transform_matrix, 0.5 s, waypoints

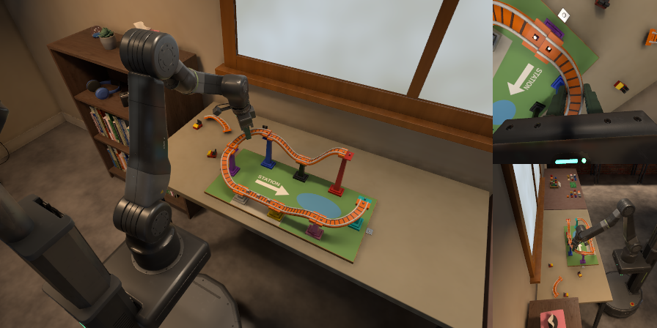R 577 -29 968, 18 -6 -98, 69 72 9, 29. Base. Camera -219 -522 1706, 61 38 -70, 51 -86 -2
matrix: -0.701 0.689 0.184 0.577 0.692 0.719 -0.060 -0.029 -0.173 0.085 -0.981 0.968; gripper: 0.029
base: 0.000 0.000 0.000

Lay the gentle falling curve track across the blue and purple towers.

matrix: -0.698 0.688 0.198 0.577 0.694 0.718 -0.050 -0.029 -0.176 0.103 -0.979 0.953; gripper: 0.000
